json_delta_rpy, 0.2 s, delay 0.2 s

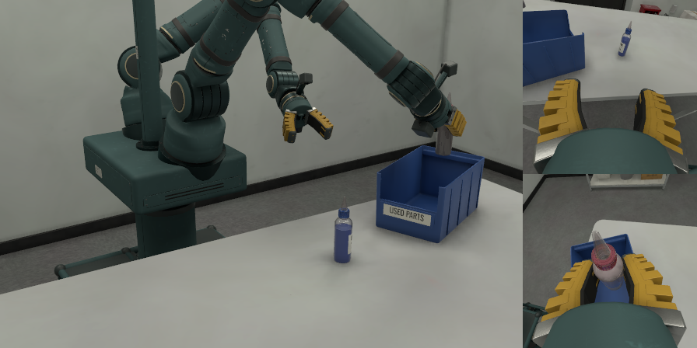R 422 -591 218, 79 23 -58, 27 -96 0, 29. L 258 -337 162, -22 -89 -40, -97 24 0, 63. Camera -582 -1469 584, 50 80 -35, 85 -53 -1

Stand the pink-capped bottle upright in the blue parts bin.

{"right": {"position": {"x": 5.5, "y": 5.7, "z": 0.0}, "rotation": {"roll": 0.1, "pitch": -0.4, "yaw": 0.6}, "grip": 0.04}, "left": {"grip": 0.71}}
